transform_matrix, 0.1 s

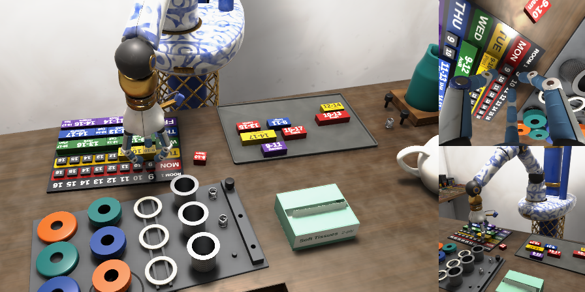R 582 -8 64, -5 -1 -100, 98 18 -5, 38, tips 0 -36 147, 19 11 147, -20 11 147. Base. Camera 1272 171 706, -75 -2 -66, -4 100 1
matrix: -0.178 0.983 -0.049 0.582 0.984 0.178 -0.014 -0.008 -0.005 -0.051 -0.999 0.064; gripper: 0.038; thumb: 0.000 -0.036 0.147; index: 0.019 0.011 0.147; middle: -0.020 0.011 0.147
base: 0.000 0.000 0.000

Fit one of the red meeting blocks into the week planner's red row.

matrix: -0.161 0.985 -0.055 0.580 0.987 0.161 -0.006 0.000 0.003 -0.056 -0.998 0.074; gripper: 0.037
